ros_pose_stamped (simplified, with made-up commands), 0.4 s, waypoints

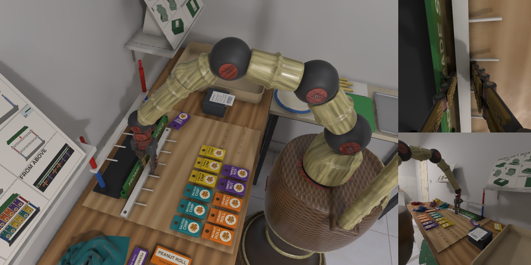R 691 64 812, 0 0 -100, -100 2 0, 30. Base. Camera 321 667 1832, 16 -63 -76, -96 -28 2
pose: {position: {x: 0.6910, y: 0.0641, z: 0.8121}, orientation: {x: 0.701, y: -0.714, z: -0.001, w: 0.001}}
gripper: {position: 0.0297}
base: {forward: 0.0000, left: 0.0000, turn_left: 0.000}

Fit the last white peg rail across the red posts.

pose: {position: {x: 0.6910, y: 0.0641, z: 0.8123}, orientation: {x: 0.701, y: -0.714, z: -0.001, w: 0.001}}
gripper: {position: 0.0000}
base: {forward: 0.0001, left: 0.0000, turn_left: 0.000}
